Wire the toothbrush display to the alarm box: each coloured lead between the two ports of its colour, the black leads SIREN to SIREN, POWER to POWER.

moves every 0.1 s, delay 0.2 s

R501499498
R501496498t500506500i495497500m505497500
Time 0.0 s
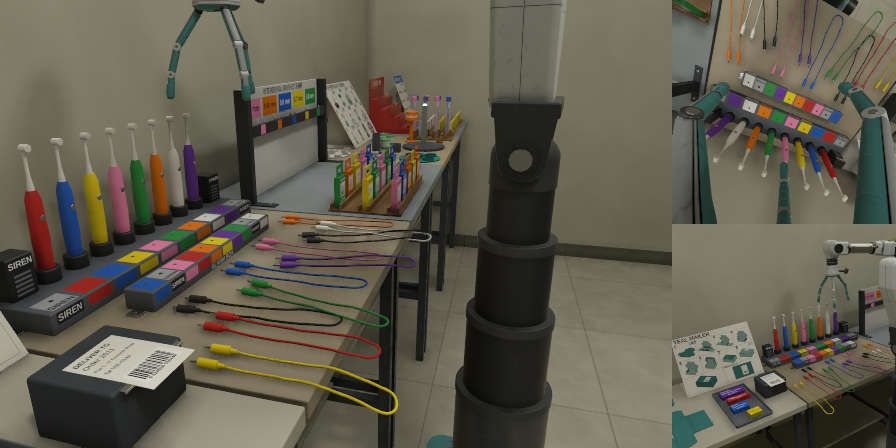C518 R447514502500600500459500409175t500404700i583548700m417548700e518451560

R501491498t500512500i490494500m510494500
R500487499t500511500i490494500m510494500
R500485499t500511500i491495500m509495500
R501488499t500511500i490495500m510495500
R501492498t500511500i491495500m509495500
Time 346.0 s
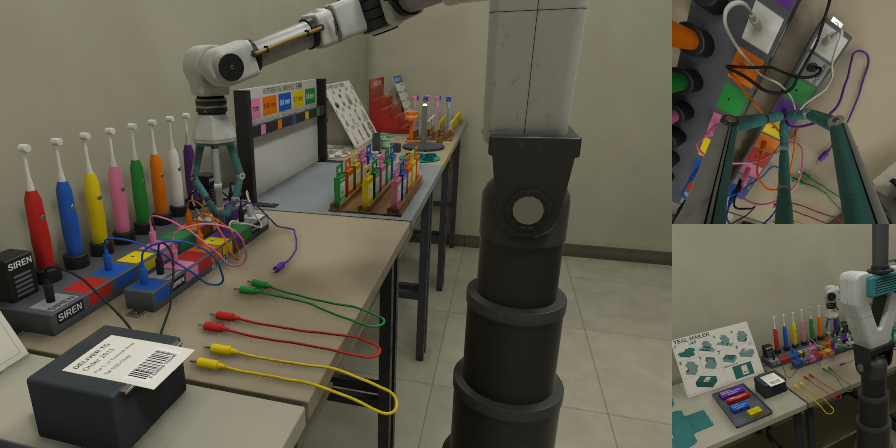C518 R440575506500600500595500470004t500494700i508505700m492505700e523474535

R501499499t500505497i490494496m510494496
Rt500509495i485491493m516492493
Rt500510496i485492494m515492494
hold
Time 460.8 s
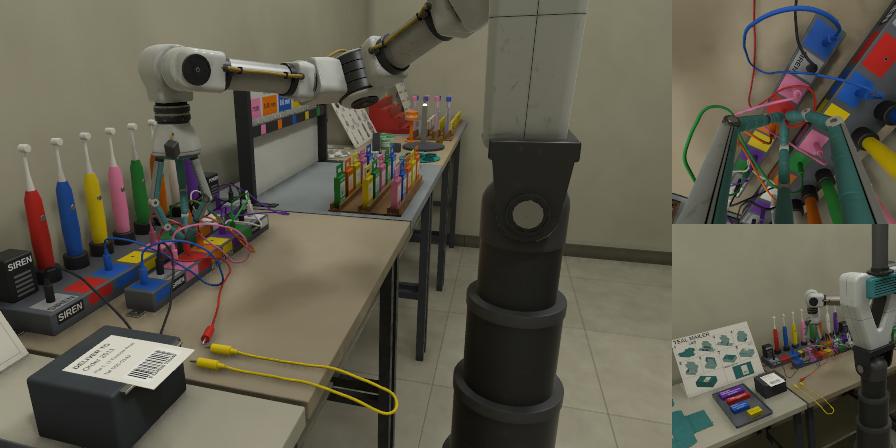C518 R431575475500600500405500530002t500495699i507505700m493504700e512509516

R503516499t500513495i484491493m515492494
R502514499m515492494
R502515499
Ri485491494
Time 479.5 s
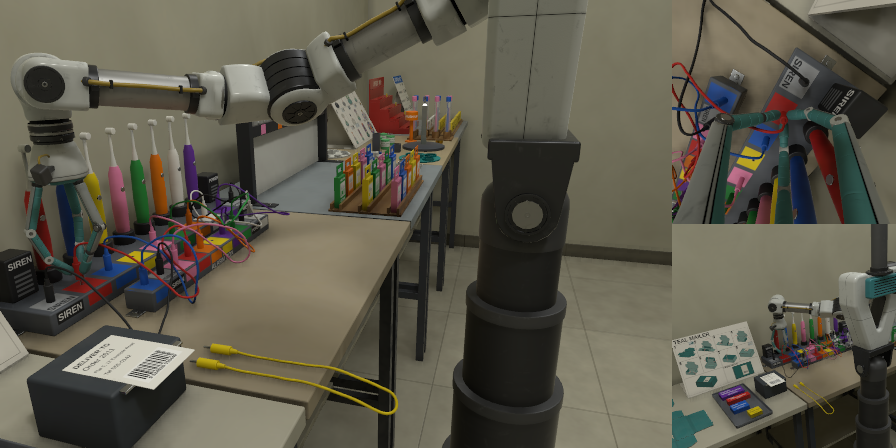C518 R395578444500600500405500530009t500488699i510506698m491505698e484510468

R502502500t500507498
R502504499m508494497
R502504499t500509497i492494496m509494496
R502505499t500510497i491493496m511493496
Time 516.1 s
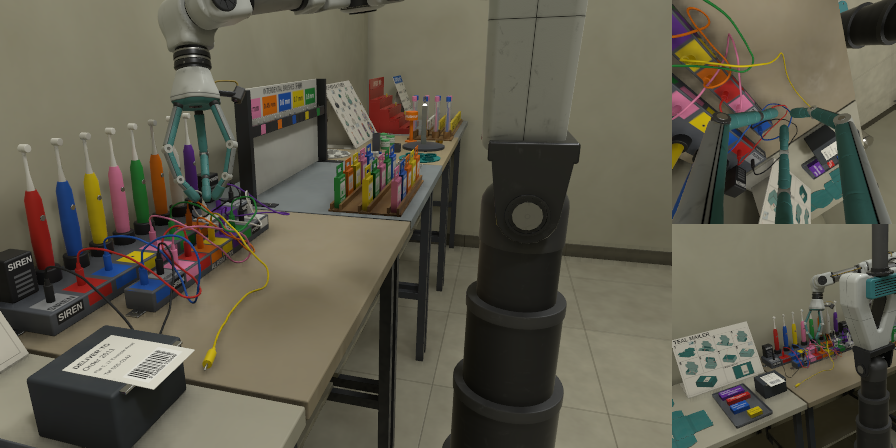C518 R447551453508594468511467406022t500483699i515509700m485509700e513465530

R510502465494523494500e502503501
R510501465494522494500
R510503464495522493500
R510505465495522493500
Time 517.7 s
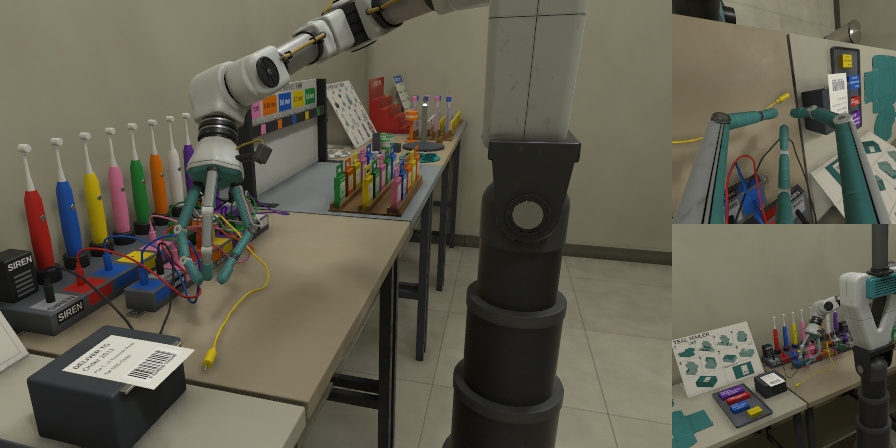C518 R456572416500580440417467455022t500483699i515509700m485509700e511484526

hold
hold
hold
R501502496
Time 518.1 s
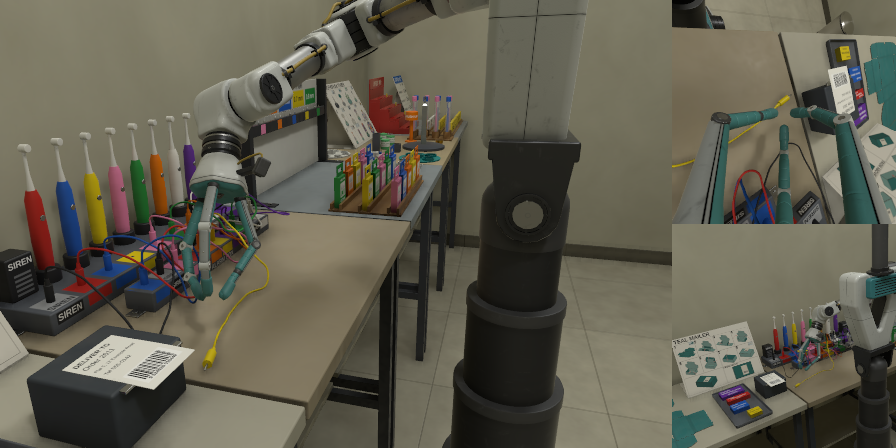C518 R456575415500579439413469461022t500483699i515509700m485509700e511486526

R502507491500501500500
R503517483e493510491
R504524476
R505528473500501500500
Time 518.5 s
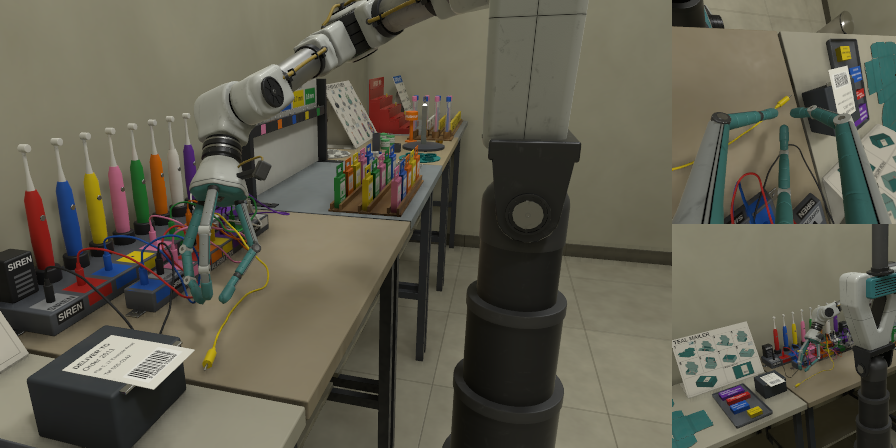C518 R457578412499579439413469462022t500483699i515509700m485509700e510488524

R504527474
R504522479
R502516485500501501500
R501513490
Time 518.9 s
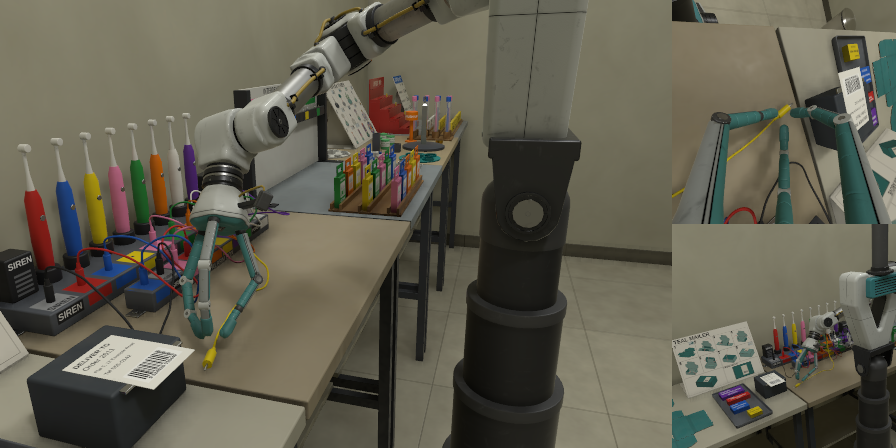C518 R458588403499579438412470462022t500483699i515509700m485509700e506495518

R501510493
R501506495
hold
hold
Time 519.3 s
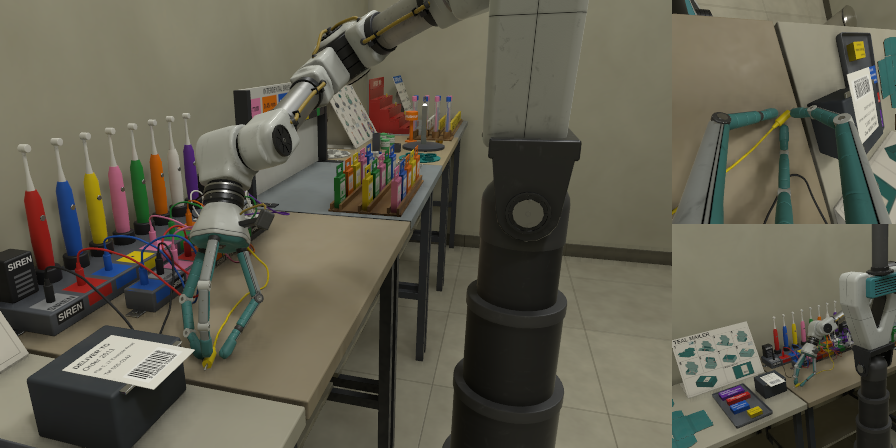C518 R458591401498579438412469463021t500483699i515509700m485509700e505498516

Rt500502501i497498500m502498500
Rt500504501i495497500m504497500
R501501499t500500501i499499500m501499500
Rt500504499i494496498m506496498
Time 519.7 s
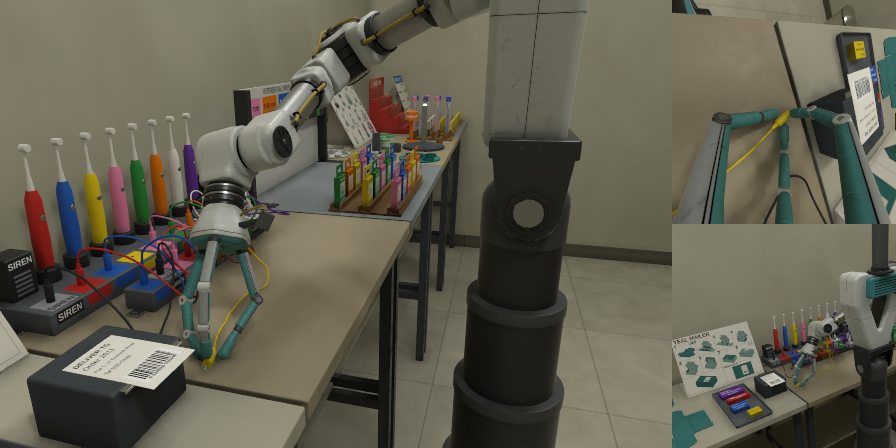C518 R458591401498579438412469463016t500487700i512507700m487508700e505498516

Rt500505498i493496497m508495497
Rt500505498
Rm506495498
hold
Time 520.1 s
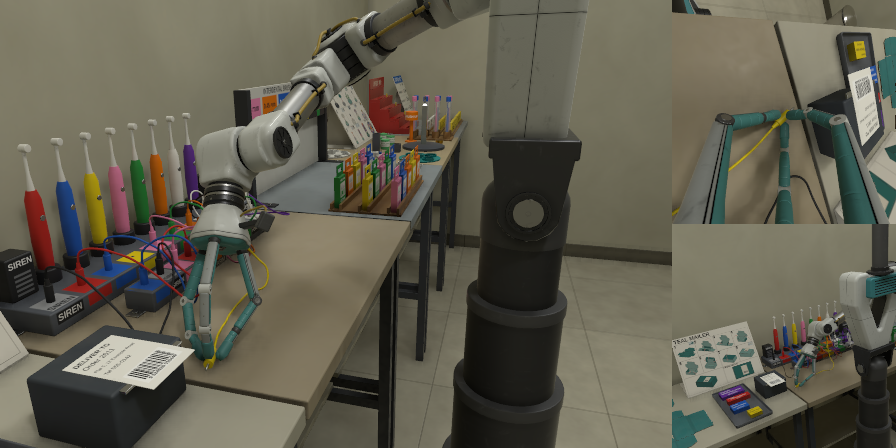C518 R458591401498579438412469463010t500488699i509505698m490507699e505498516

hold
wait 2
R501495500501501500500
R501490501501502499500
R502486505503506499500i498499500m505494498
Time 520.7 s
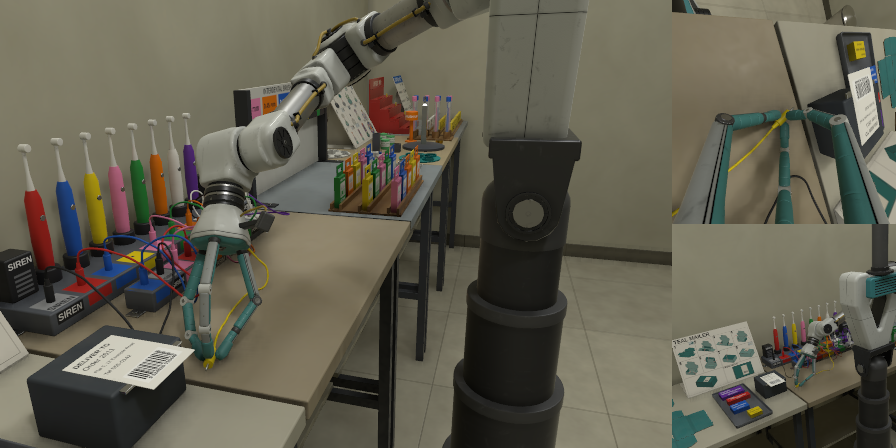C518 R458591401498579439412469463009t500488699i507504697m490507699e506498516

R504483509505510498500t500503499i502500501m504494498
R506481514507515496500
R507479517507519495500e515493516
R507482520507521496500i500501500m503494498
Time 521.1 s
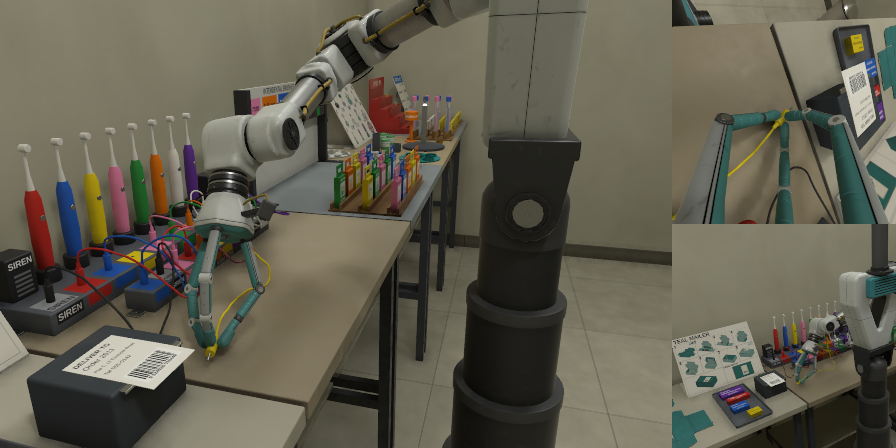C518 R459586405494582443408473471009t500488699i508504698m490507699e508496520

R507486522506523497500
R507491523504523498500t500504499i498499499
R506495524503524499500
R505497524502524499500
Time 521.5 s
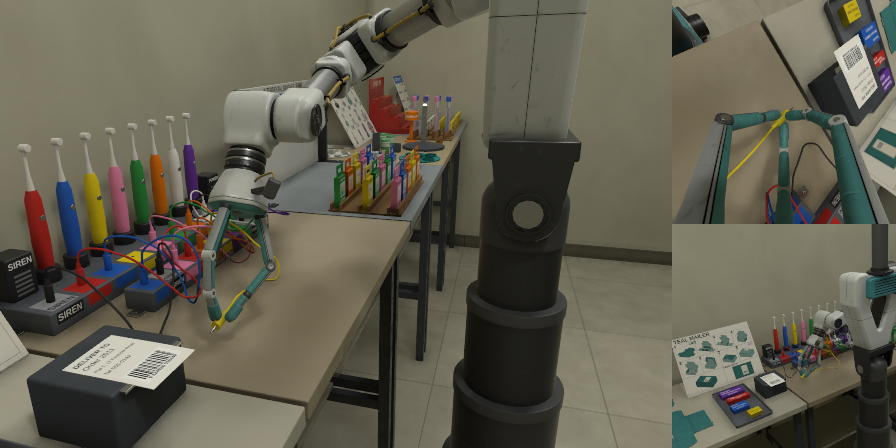C518 R460581413484586452402479495010t500488699i507504698m489506699e515497525

R505497523502524499500i499500500
R505496522502523499500
R505497521503523499500e521507508
R505497522503523499500
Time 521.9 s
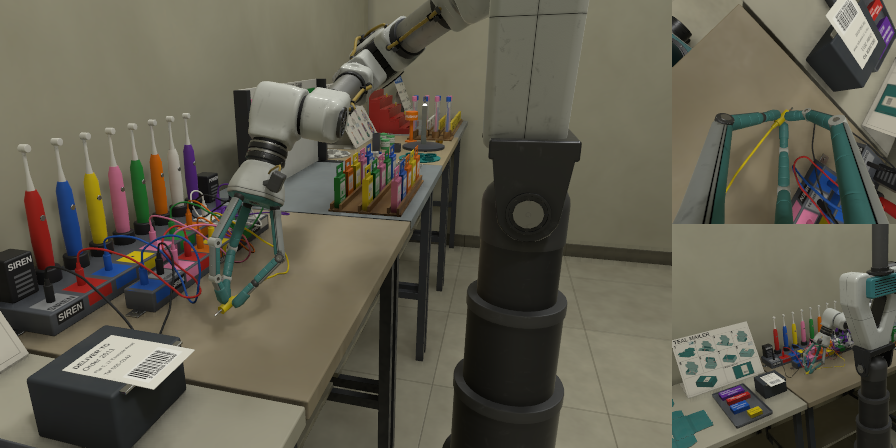C518 R461580422472588460405480522009t500488699i507504698m489506699e525501529

R505497521503524499500
R504497521503524500500
R504497521503524500500
R504497521503523499500
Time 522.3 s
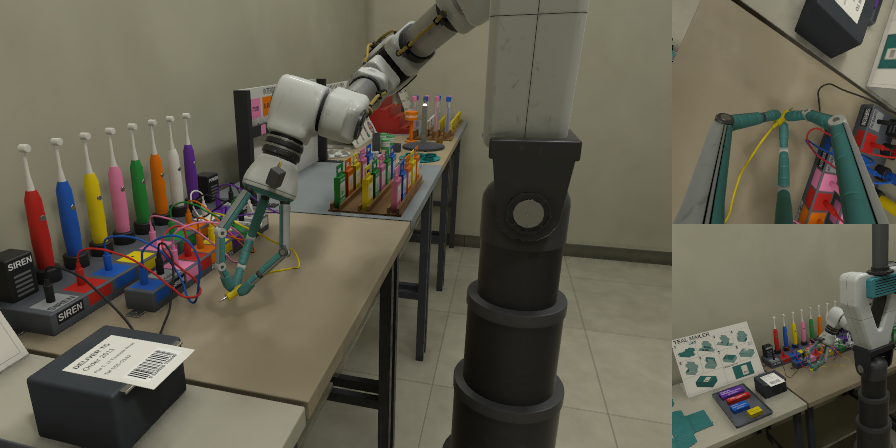C518 R462580432463589474416480550009t500488699i507504698m489506699e531504530

R504496521502523499500
R504496521502523499500i501499500e508504501
R504497522503524500500e506504500
R503497522503524500500
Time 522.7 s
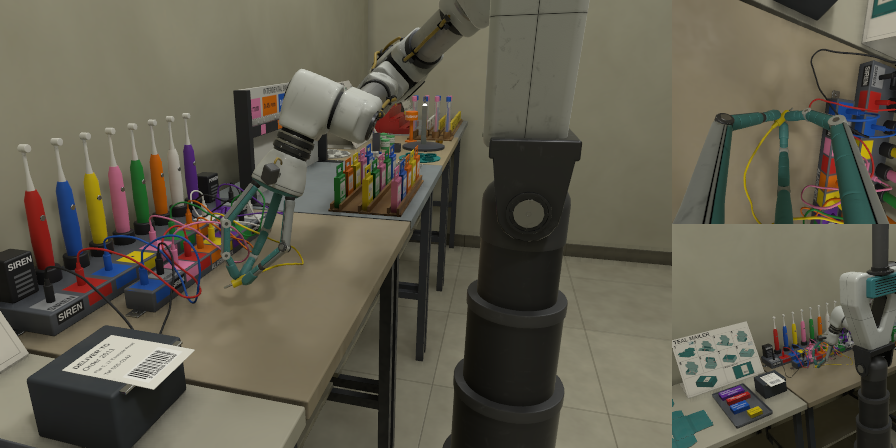C518 R463579440459590485430479569009t500488699i507504698m489506699e534507530

R503497522503524499500i498500500m505495498
R502497522503523499500
R500497523503523501500
R490498523502521507500i500499500m504495498
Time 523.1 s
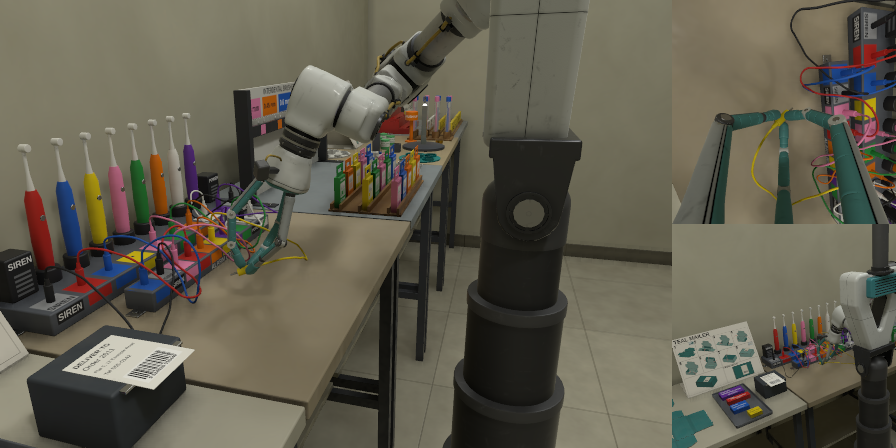C518 R463578449458591500452478585009t500488699i507503698m489506699e535509529

R480499523502518512500e509507500
R471500523502515517500e509507500
R465501522502513518500e507507499
R461503520502509515500e502506497
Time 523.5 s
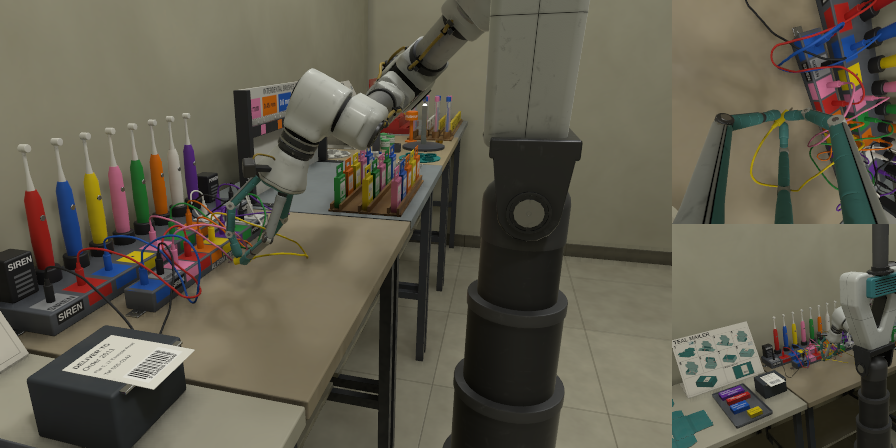C518 R457578458449585513476472593009t500488699i507503698m489506699e537512528

R460505516501506511500e496503496
R465506512501503506500
R474504508
R486501503
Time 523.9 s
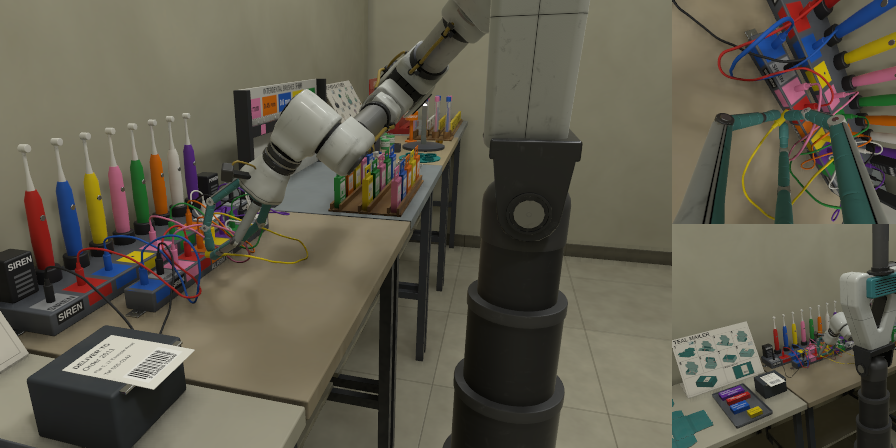C518 R443579465439577519489468594009t500488699i507503698m489506699e536514527

Ri499500500m506497498
R499499499
hold
hold
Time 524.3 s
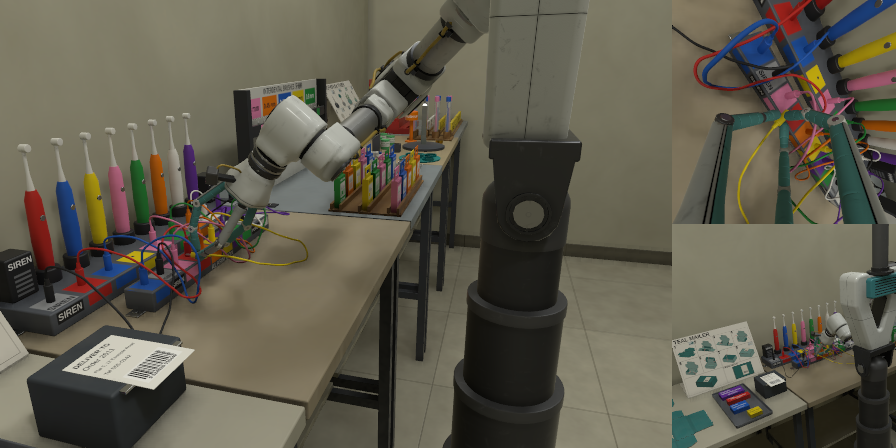C518 R439580466439577519489468594009t500488699i507503698m490507699e534514526

R498501500t500504499i497499499m506495498
R496504500t500505499
R496506500
R498506499i497499499
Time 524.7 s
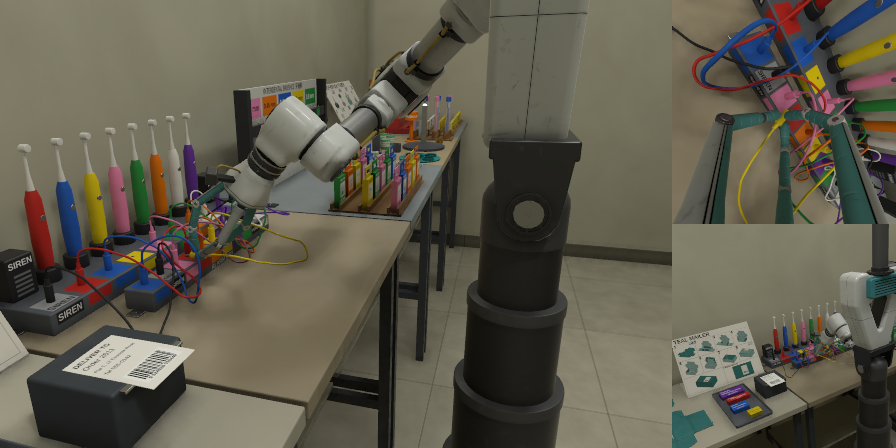C518 R438580467439577519489468594008t500488699i507503698m490507699e534514526

R500504499t500503499i500501500m504496498
R502504499t500499500i504503501m499499499
R502504499t500496500i507504502m496500500
R502505499500500501500t500496500i506504501m496500500
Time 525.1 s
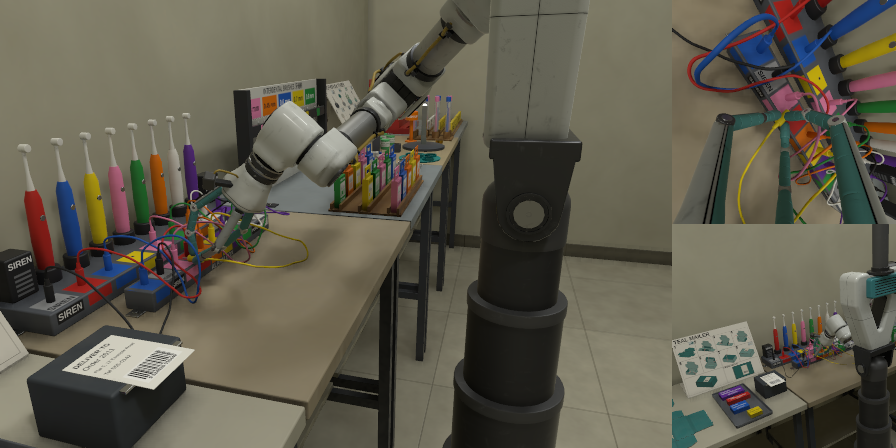C518 R438582467438576519489468594010t500488699i508505698m490508699e534515525

R503505498502500505500t500497500i505503501
R504505498503500510500
R505504497504500513500
R504503498504500514500e522519494
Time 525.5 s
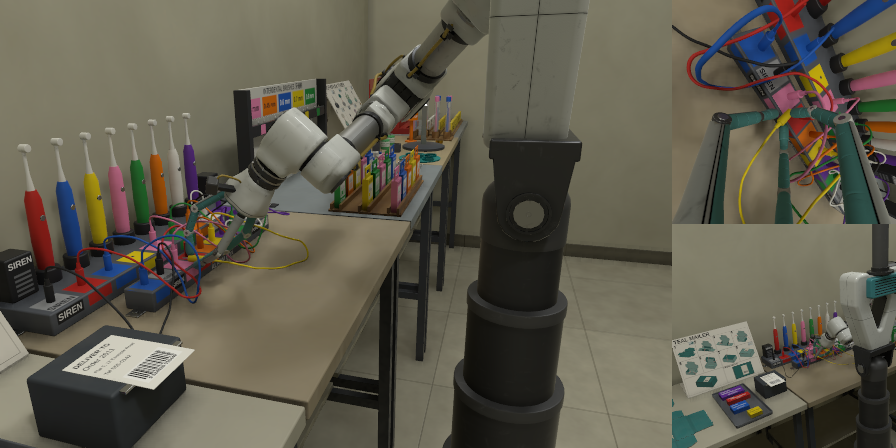C518 R438584467433571521492465593022t500484699i516510700m486508699e536517525

R503502498503500510500i498499500
R502501498502500506500
Ri497498499
Rt500502500i498499499m502499500
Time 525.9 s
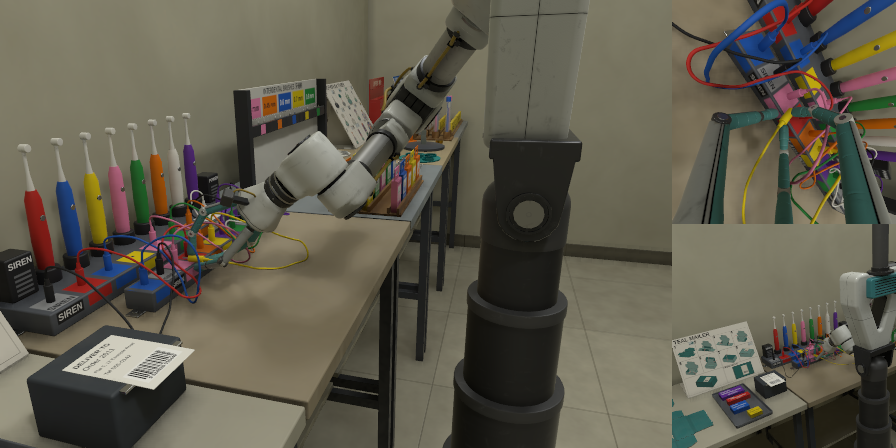C518 R439584467426563523496461592022t500483699i517510700m486508699e542523523

Ri496497498m502499499e505502500
Rt500506498i490494497m508496497
R501499499t500506498i489494497m508495497
Ri490494497
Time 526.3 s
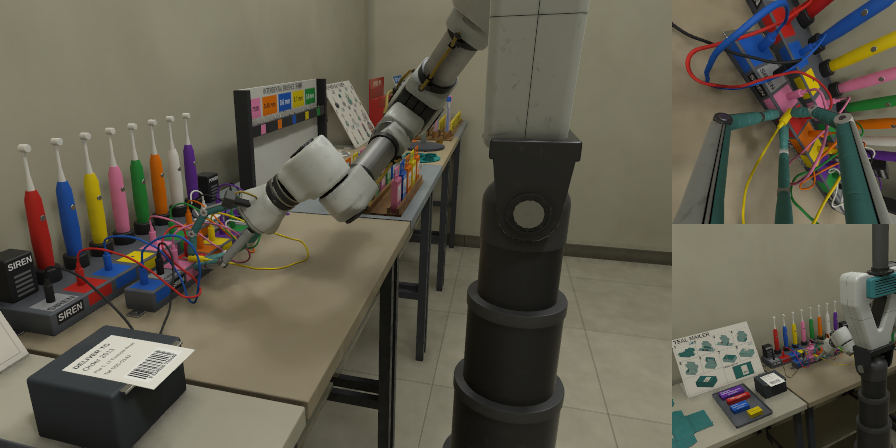C518 R439584467426563523496461592016t500487699i515508699m489506698e542523522

R501499499t500504499i489494497m507497498
Rt500505498i488493496m509496497
Rt500507498i486492495m510495497e506503499
Rt500508497i485492494m511494496
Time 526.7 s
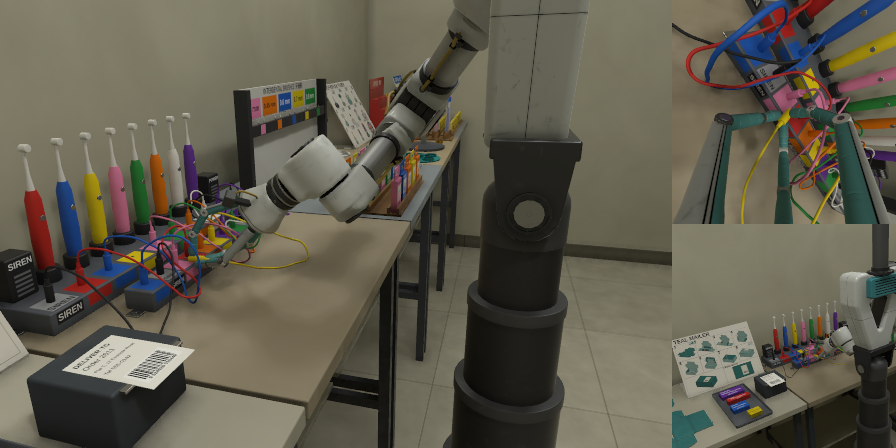C518 R439584467425562523496461592013t500489698i514507699m490505698e543524522

Rt500509497i483491494m512494495
R500499499
R501495499m512493495
R503491498
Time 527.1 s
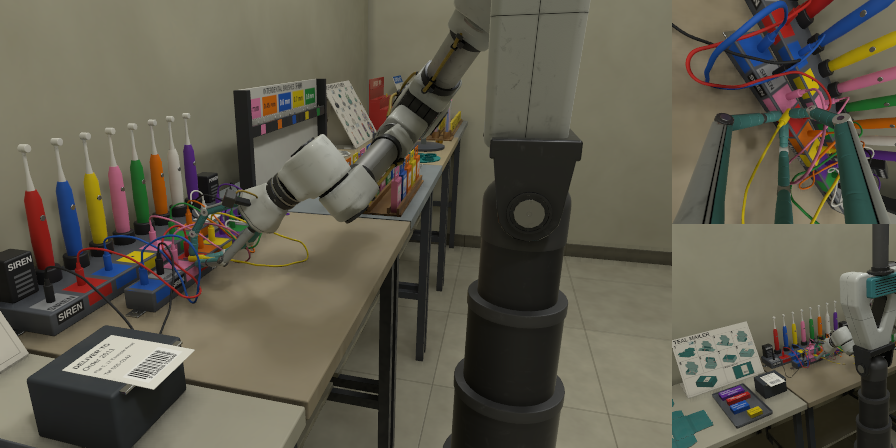C518 R439584467425562523496461592011t500490698i513507699m491505698e544525522

R513490495
R522491492500500499500t500505499i490495497m508496498
R527487491501497496500
R524481492503494493500
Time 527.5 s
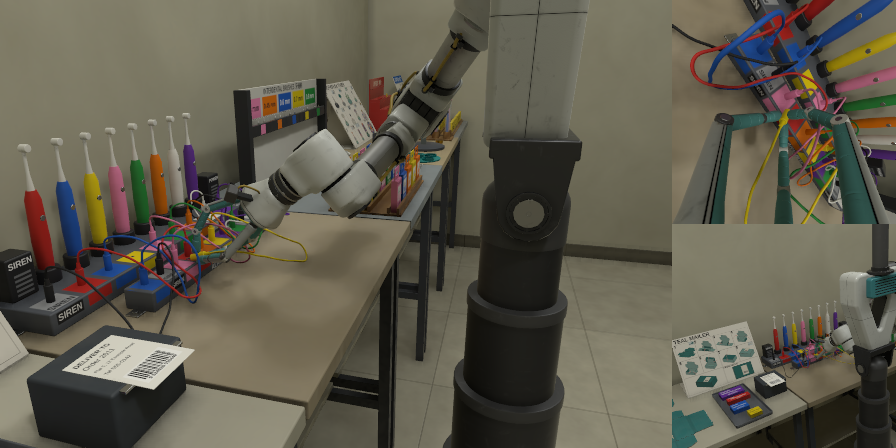C518 R442581466426563523496461592010t500489698i511506699m491504698e545525522

R514473495505491489500
R506468497506489486500
R499464499506487483500e480470516
R498463500506486482500e476466515
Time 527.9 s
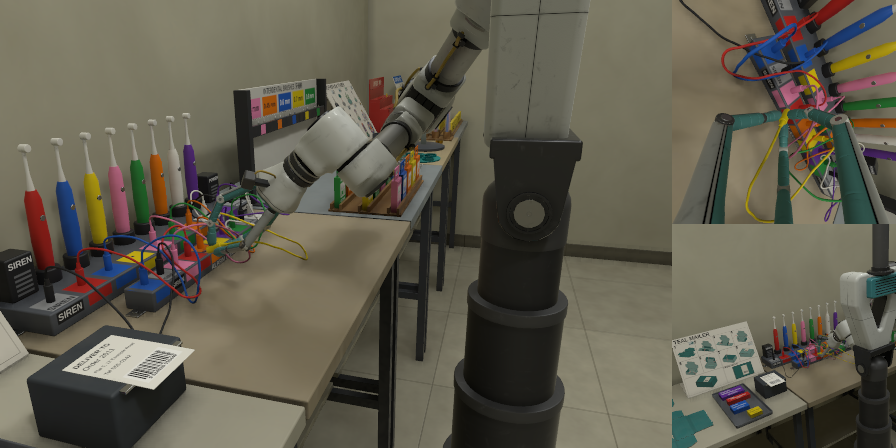C518 R448574464431570520483458589010t500489698i511506699m490504699e545520526

R498463500506486482500e474465513
R499463499506486482500e473466510
R498464499506486482500e472466507
R495466500506485482500t500507498i489494496m510495496
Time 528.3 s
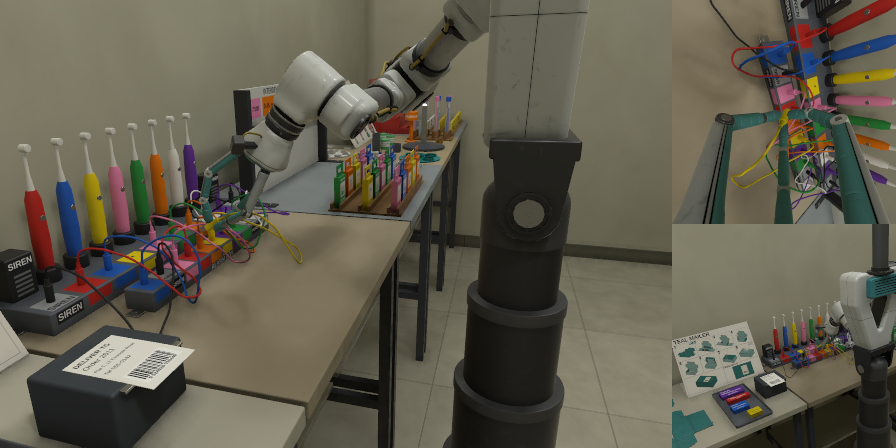C518 R448561464446583514457459580010t500489698i511506699m490504699e536509530

R485475503505484483500t500505498i491494496m509496496
R473485507503484483500
R461495512501484483500m508496497
R453501515500483484500t500506498i490495496
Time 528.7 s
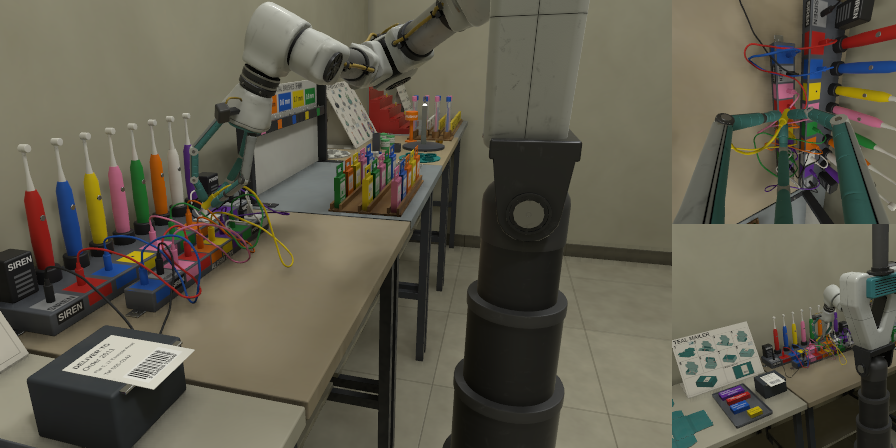C518 R443554465462592511435465568010t500489698i511506699m491504698e526499530

R449505516500482484500
R448506517500482485500e466483484
R447506517499483485500
R448506517499483486500t500507498i489494496m510496497
